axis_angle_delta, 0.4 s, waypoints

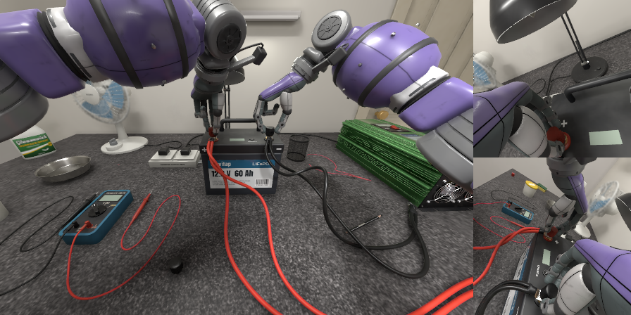R 616 -94 213, 0 0 -100, 26 97 0, 20, tips 15 30 124, 23 66 125, 6 64 126, -10 40 65. L 614 62 215, 0 0 -100, -89 -46 0, 19, tips 15 -30 124, 24 -63 126, 6 -64 126, -10 -40 65. Base. Head 0 29. Camera 202 -1 347, 88 0 -48, 0 -100 0

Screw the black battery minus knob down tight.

right position: 0.0 0.1 0.0; rotation: 0.02 -0.02 1.00 16.0; gripper: 0.0; thumb: 0.3 2.7 -1.1; index: -0.2 -1.4 -0.4; middle: -0.1 -1.4 -0.6; ring: 0.0 0.0 -0.2
left position: -0.1 0.0 0.0; rotation: 0.02 -0.01 1.00 16.1; gripper: 0.0; thumb: 0.3 -3.0 -1.2; index: -0.3 1.6 -0.6; middle: -0.1 1.5 -0.7; ring: 0.0 0.0 -0.3
base: 0.0 0.0 0.0
